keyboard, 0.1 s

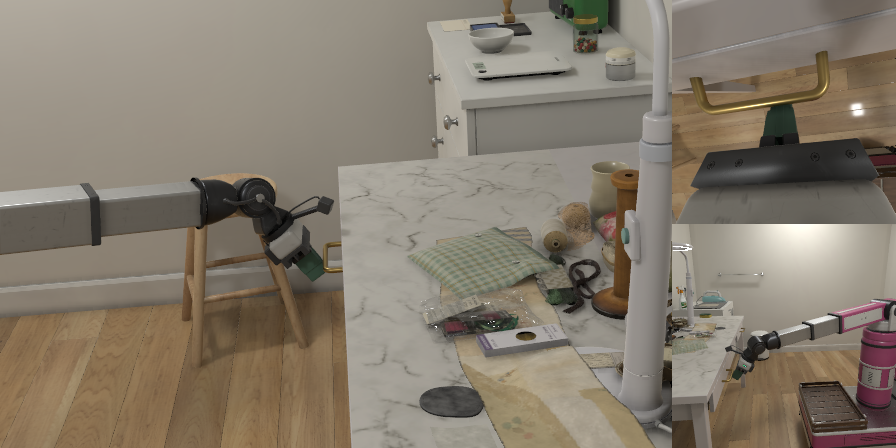R -105 844 1881, 57 83 0, 1 0 -100, 0. Camera 856, -3 37 93, 100 8 0

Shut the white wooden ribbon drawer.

> d4
